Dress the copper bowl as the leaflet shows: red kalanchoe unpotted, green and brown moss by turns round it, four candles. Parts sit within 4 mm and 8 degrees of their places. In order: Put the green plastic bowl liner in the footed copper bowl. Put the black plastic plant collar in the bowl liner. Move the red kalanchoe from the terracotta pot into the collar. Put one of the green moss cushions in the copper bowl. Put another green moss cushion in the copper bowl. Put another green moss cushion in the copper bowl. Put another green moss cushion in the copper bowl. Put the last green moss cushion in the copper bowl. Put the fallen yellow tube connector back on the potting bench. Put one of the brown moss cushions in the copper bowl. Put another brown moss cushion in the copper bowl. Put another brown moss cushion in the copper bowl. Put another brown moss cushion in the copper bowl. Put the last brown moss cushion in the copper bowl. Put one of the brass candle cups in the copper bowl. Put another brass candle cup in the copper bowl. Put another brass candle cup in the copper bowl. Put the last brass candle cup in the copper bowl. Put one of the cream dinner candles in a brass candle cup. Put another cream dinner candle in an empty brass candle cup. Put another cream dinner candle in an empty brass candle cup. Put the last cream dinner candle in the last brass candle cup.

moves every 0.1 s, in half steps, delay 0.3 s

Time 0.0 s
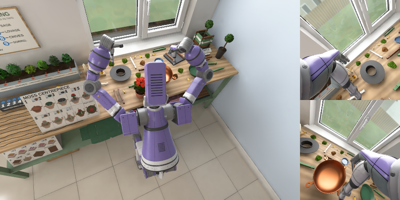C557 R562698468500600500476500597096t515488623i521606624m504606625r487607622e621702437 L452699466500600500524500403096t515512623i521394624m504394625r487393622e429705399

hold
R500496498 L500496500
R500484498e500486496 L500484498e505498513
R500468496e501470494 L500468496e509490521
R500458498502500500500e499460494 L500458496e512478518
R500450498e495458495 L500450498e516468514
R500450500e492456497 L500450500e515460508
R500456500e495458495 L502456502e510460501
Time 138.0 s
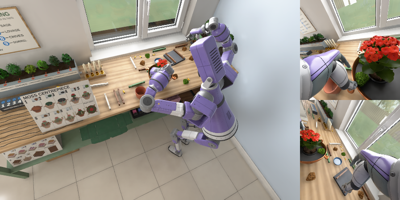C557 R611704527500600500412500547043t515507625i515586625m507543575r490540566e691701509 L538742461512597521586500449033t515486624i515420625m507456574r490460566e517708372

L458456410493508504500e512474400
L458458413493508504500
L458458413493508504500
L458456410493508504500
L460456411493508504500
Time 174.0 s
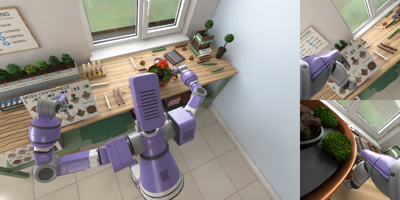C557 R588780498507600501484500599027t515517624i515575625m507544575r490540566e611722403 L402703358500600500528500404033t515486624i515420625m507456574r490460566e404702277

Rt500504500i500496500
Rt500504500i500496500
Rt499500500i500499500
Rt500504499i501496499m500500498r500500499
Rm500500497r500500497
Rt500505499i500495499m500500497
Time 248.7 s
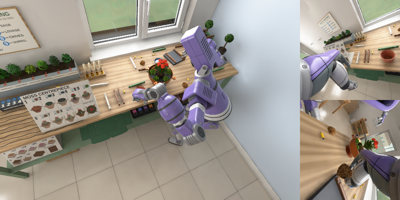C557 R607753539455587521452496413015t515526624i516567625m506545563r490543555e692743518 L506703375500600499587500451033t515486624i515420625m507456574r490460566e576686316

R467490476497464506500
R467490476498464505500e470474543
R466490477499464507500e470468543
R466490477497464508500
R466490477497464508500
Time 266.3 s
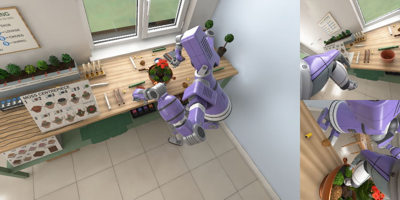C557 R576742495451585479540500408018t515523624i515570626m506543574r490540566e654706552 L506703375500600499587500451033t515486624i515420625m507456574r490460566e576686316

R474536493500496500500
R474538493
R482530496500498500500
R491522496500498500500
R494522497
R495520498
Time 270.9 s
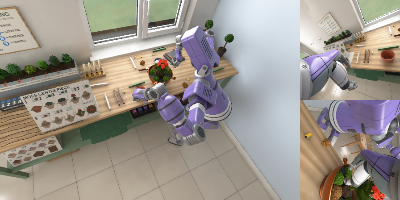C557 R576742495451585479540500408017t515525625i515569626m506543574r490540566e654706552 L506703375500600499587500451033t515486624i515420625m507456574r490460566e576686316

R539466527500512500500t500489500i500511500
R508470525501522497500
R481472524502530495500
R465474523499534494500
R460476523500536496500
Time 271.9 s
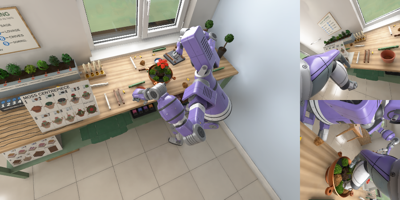C557 R575730506451587496506499400033t515514625i515580626m506543574r490540566e660709551 L506703375500600499587500451033t515486624i515420625m507456574r490460566e576686316

R460498523496536497500
R457498522496536497500
R457500522498536496500
R458500524499536498500
R460500523497536499500
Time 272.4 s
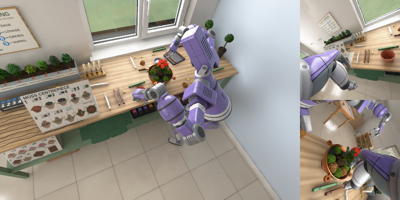C557 R564728512457590511471497404033t515514625i515580626m506543574r490540566e656705552 L506703375500600499587500451033t515486624i515420625m507456574r490460566e576686316

R459500521496536497500
R457498522496536497500
R458498524496536497500e467480501
R457500525498538496500e468482503
R457500525498538496500
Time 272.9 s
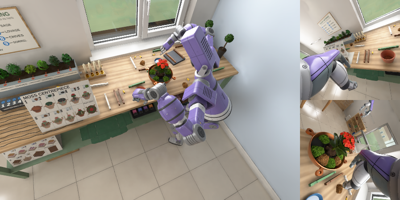C557 R552728519466591522440496420033t515514625i515580626m506543574r490540566e649699553 L506703375500600499587500451033t515486624i515420625m507456574r490460566e576686316

R457498525496538497500
R458500524496536497500
R458500524498536496500
R458500524498536496500
R458504524496536497500
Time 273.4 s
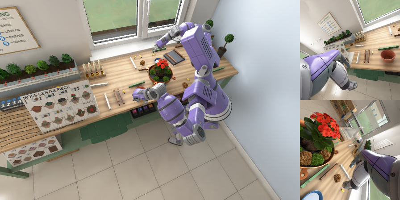C557 R541728526478593529416497446033t515514625i515580626m506543574r490540566e639693553 L506703375500600499587500451033t515486624i515420625m507456574r490460566e576686316

R457514525496536497500
R457532525497538499500
R458548524497538499500e449502493
R458568527497536499500
R458582527496536500500
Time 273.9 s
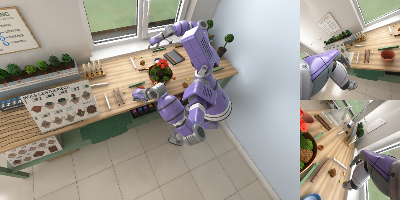C557 R530730533492595531403499477033t515514625i515580626m506543574r490540566e627685550 L506703375500600499587500451033t515486624i515420625m507456574r490460566e576686316

R459588526496536500500
R458590524496536500500
R465576520496528502500
R474558516498522501500
R489530508
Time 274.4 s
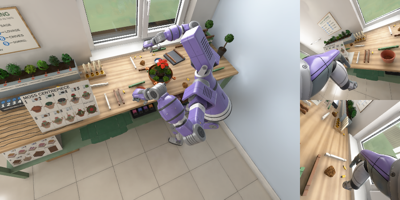C557 R519748540504596528401500512033t515513625i515580626m506543574r490540566e611687548 L506703375500600499587500451033t515486624i515420625m507456574r490460566e576686316

R498510501501504502500
hold
R500500500
R500504500
R497522490500496500500
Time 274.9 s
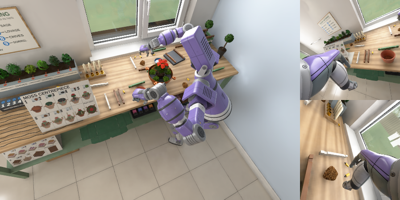C557 R513761543508597525404500529033t515513625i515580626m506543574r490540566e602691545 L506703375500600499587500451033t515486624i515420625m507456574r490460566e576686316

R495546482e486524498
R494564480500496500500e480532497
R496570484500496500500e483534498
R499560494
R502546504500498500500
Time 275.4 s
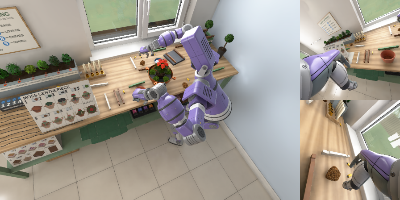C557 R513766541507597525404500528033t515513625i515580626m506543574r490540566e600694545 L506703375500600499587500451033t515486624i515420625m507456574r490460566e576686316

R501524506
hold
R500500500
hold
Rt500504500i499498500
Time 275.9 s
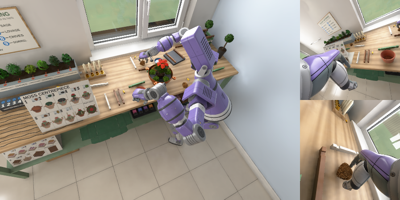C557 R512780540507597525403500526033t515513625i515580626m506543574r490540566e597700544 L506703375500600499587500451033t515486624i515420625m507456574r490460566e576686316

Rt500506500i499495500
Rt500506500i500495500
Rt500505500i500494500
Rt500504500i500493500
Rt500504500i500493500
Rt500504500i500493500
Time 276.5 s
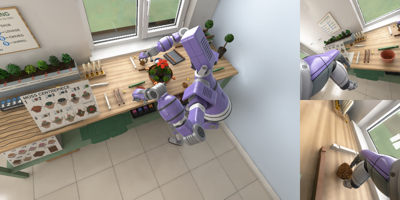C557 R512780540507596525403500526026t515519625i515576626m506543574r490540566e597700544 L506703375500600499587500451033t515486624i515420625m507456574r490460566e576686316

Rt500501500i500497500
Rt501504499i501494498
Rt501505499i501493498m500500497r500500497
Rt501507499i501492499
Rt500508499m500500497r500500497
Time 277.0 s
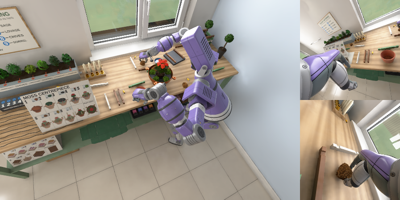C557 R512780540507596525403500526020t515522625i515570626m506543574r490540566e597700544 L506703375500600499587500451033t515486624i515420625m507456574r490460566e576686316

Ri500494499m500500497r500500497
Ri500493498m500500497
Rm500500497r500501498
R500494500m500501498r500501498
R500466500t501508499i501494499m500501498
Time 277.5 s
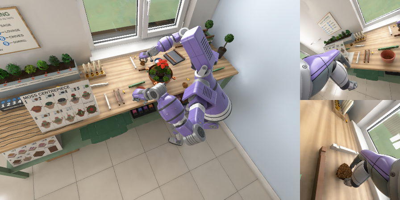C557 R512780540507596525403500526018t515523625i515568626m506543570r490540562e597700544 L506703375500600499587500451033t515486624i515420625m507456574r490460566e576686316

R503432501t501508498r500501498
R510412506i501494499
R521402514502498499500i501493498m500500499
R531400520504494500500i501492498e556464516
R539404527504494500500t500508499i501491498m500500498r500500499
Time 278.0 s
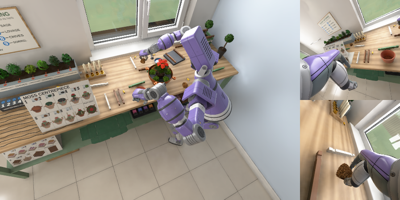C557 R513770540507596525403500525017t515524624i515568626m506544566r490542559e599697544 L506703375500600499587500451033t515486624i515420625m507456574r490460566e576686316

R543408530504494500500t500509498r500501498
R545404531506494499500m500501498
R544404529505494497500
R544406529505494497500
R545408531506494499500e553492506
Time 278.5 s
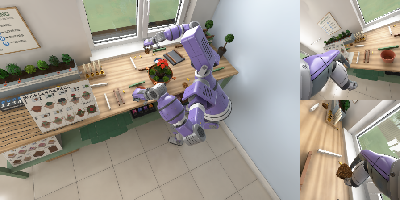C557 R522743547504595530402498520016t515524624i515567625m506544564r490543557e614687548 L506703375500600499587500451033t515486624i515420625m507456574r490460566e576686316

R551412528506492499500e553500506
R561430522506492499500
R574452516508492498500
R588472508509490500500
R602488505509488500500
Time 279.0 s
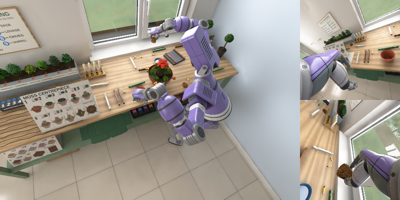C557 R535719554503594535401498513016t515525624i515566625m506545563r490543556e629683550 L506703375500600499587500451033t515486624i515420625m507456574r490460566e576686316

R607498503511488499500
R608502500511488499500
R610502499511488499500
R608502500511488499500
R609502502511488499500e552596475
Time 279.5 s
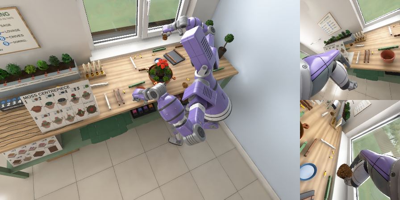C557 R561713557498590544400496502015t515525624i515566625m506545563r490543556e651696552 L506703375500600500587500451033t515486624i515420625m507456574r490460566e576686316

R609502502510488497500e545588470
R611502501510488497500e534584466
R609502502510490497500e527578466
R611504501511490499500e529568460
R611502501511488499500e541550454
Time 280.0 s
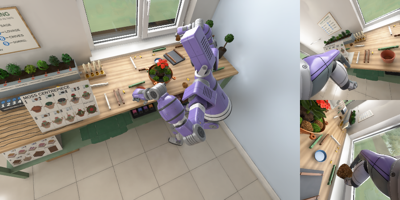C557 R591713557491585552401496490015t515525624i515566625m506545563r490543556e667723546 L506703375500600500587500451033t515486624i515420625m507456574r490460566e576686316

R609502497510488497500e554532447
R612502494508490498500e562524441
R610500486508490498500e563518435
R607500476509490500500e567512425
R604500466509490500500e567508416
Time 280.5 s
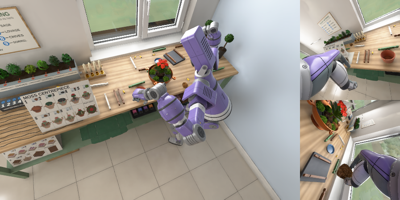C557 R620714557484579559403497478015t515525624i515566625m506545563r490543556e677740534 L506703375500600500587500451033t515486624i515420625m507456574r490460566e576686316

R603500460506492499500e564502410
R603500460506492499500e561496401
R601500461506490499500e557492393
R584500466506492499500e545486404
R563498474504496500500e534482422
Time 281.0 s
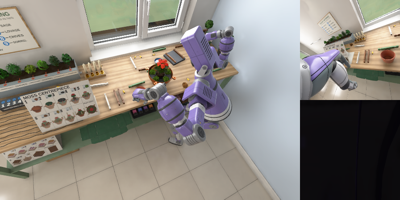C557 R648714549478574564405499469015t515526624i515566625m506545563r490543556e694745514 L506703375500600499587500451033t515486624i515420625m507456574r490460566e576686316

R534498487e519486454
Re508492485
R501500502500500500500
hold
hold
